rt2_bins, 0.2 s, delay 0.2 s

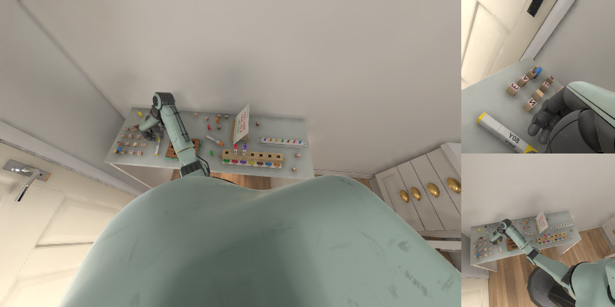R 699 45 39, -1 0 -100, 50 87 0, 21, tips 20 36 149, 31 76 150, 8 76 150, -13 48 79. Base. Head -33 62. Camera 84 -35 739, 39 -25 -88, -54 -84 0

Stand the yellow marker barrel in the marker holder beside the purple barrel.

0 128 128 123 128 128 128 207 128 128 128 128 128 128 128 128 128 128 128 128 128 128 128 128 128
